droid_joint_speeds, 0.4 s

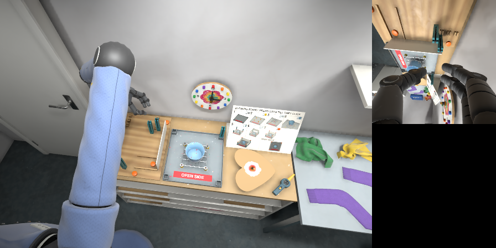R joints 113 1 -142 86 -76 19 160, 837 -173 291, 1 -56 -83, 100 3 -1, 34, tips 0 -29 177, 15 27 178, -15 27 178. Torso joints 859. Base. Camera 131 -499 1312, 52 6 -85, 11 -99 0

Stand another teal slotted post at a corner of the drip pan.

[-0.33, -0.02, -0.02, -0.17, 0.06, -0.21, 0.05, 0.78, 0.000, 0.000, 0.000, 0.000, 0.000, 0.000, 0.000, 0.000, 0.000, -0.002, 0.000, 0.000, 0.000]
